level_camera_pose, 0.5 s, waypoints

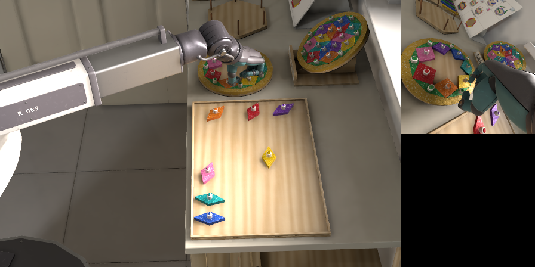R 63 1115 1395, 1 100 1, 70 -1 71, 8, tips 18 29 104, 18 66 105, 7 36 86, -8 31 79, -18 32 70. Camera 1154, -3 68 73, 100 4 0
R516779599501600501570499571008t500500500i500500500m500500500r500500500l500500500

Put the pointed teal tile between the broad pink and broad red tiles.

R504779548500600500554499584007l501500500
